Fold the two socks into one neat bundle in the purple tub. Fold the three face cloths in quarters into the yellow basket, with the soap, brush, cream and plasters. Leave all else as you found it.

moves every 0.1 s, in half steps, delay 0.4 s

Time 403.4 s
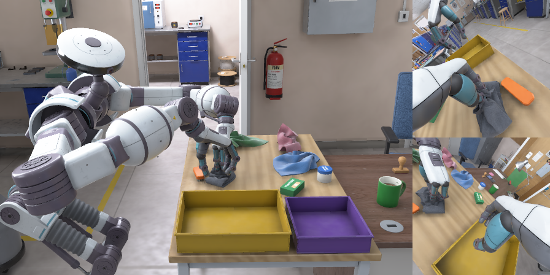C521 R505641552500600500595500532050t521523653i530593654m506594654e406599455 L509668608499600491511509599000t519454653i532439654m506437653e476632743

hold
hold
hold
hold
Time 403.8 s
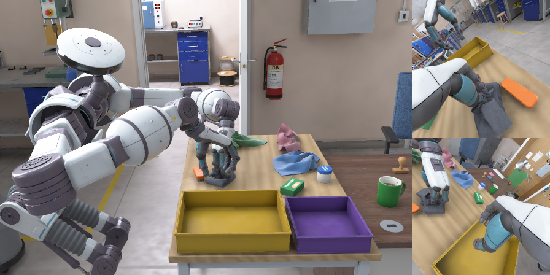C521 R505641552500600500595500532050t521523653i530593654m506594654e406599455 L509670607498599489513511599000t519454653i532439654m506437653e477634741

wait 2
Lt505474490i497514494m500505497
L501500498t504489495i498500498m500495499
L500502496t502507499i498485500m500487500
L500502496t502514500i498483500m500487500
L500502496t502518502i498482500m500483502
Lt501511501i498488500m500490501
L499500497t500503500i499494500m500495501
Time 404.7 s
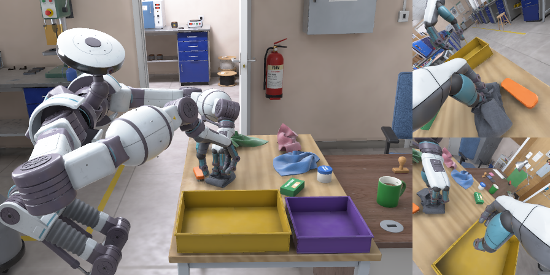C521 R505641552500600500595500532050t521523653i530593654m506594654e406599455 L509670607498599489513511599000t519452652i532437654m506433653e477634741

L500500496
L498500490
L497502485
L496502482
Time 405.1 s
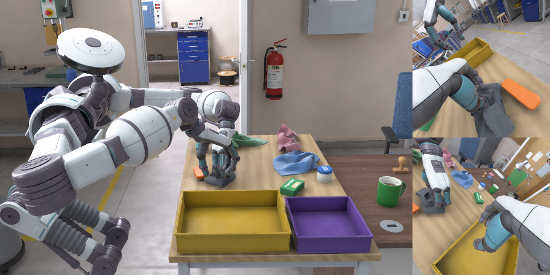C521 R505641552500600500595500532050t521523653i530593654m506594654e406599455 L509670606498599489513511599031t522468653i529417654m506416654e477634741

L497502480
L497500480
L497500480
L496502482
